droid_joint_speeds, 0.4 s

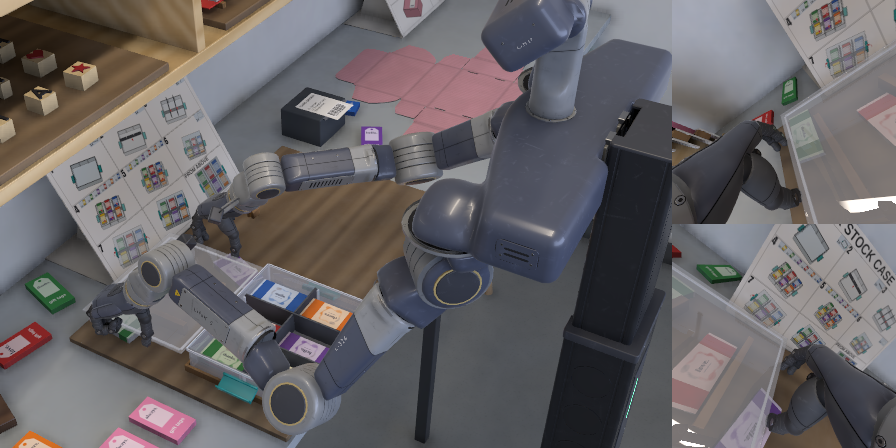R joints -1 57 -59 59 14 -73 58, 635 14 51, 2 -1 -100, 99 -11 2, 66, tips 13 6 124, 24 87 126, 7 87 125, -10 40 66, -21 39 59. L joints 39 45 -50 73 23 -67 17, 633 290 52, 2 0 -100, -99 -12 -2, 65, tips 13 -7 125, 23 -87 126, 6 -87 125, -10 -40 66, -22 -39 60. Torso joints 591. Base. Camera -250 1098 1188, 39 -68 -62, -87 -50 0

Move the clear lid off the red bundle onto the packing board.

[0.40, -0.07, -0.04, 0.31, 0.07, -0.04, -0.22, 0.31, 0.005, 0.002, -0.001, -0.001, -0.001, -0.002, 0.000, 0.000, 0.000, 0.000, 0.000, 0.000, 0.000, 0.000, 0.000, -0.28, 0.03, -0.01, 0.07, -0.16, -0.14, 0.32, 0.43, -0.003, -0.012, 0.000, -0.003, 0.008, 0.000, 0.000, 0.004, 0.000, 0.000, 0.000, -0.011, 0.001, -0.002, -0.007, 0.002, 0.000, 0.000, 0.000]
